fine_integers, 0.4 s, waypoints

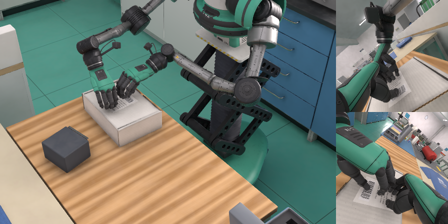R 596 12 95, -8 3 -100, 17 99 2, 20, tips 15 30 124, 21 64 126, 4 64 125, -12 64 122, -27 67 109. L 536 11 106, 47 -5 -88, -88 7 -47, 24, tips 15 -27 125, 21 -66 126, 4 -66 125, -12 -67 121, -28 -69 109. Base. Camera 1238 1214 1144, -47 -62 -63, -80 60 0
59577,1239,9548,-2568,-30518,-357,1957,1505,2966,12422,2119,6426,12571,427,6420,12526,-1235,6448,12182,-2725,6721,10906,53611,1107,10620,-18849,20379,-5208,2424,1485,-2690,12472,2053,-6581,12570,373,-6648,12545,-1207,-6700,12133,-2755,-6867,10926,0,0,0

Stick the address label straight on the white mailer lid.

61180,1094,9264,-2637,-30504,-230,2244,1494,2920,12486,2116,6425,12579,400,7041,12808,-1237,6443,12185,-2734,6709,10909,54356,1031,9465,-18843,20375,-5239,2433,1440,-2662,12478,2051,-6598,12574,378,-6618,12564,-1204,-6628,12132,-2770,-6839,10930,-1,0,-1
